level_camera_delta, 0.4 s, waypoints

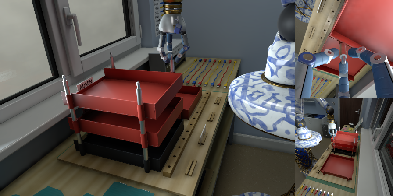R 66 226 795, -5 100 2, -91 -6 41, 20, tips 0 -19 146, 16 9 146, -15 9 146. Base. Camera 519, -4 42 90, 100 8 0

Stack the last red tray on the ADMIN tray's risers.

R502466528498486503504t500499500i502501500m498501500 B500500500
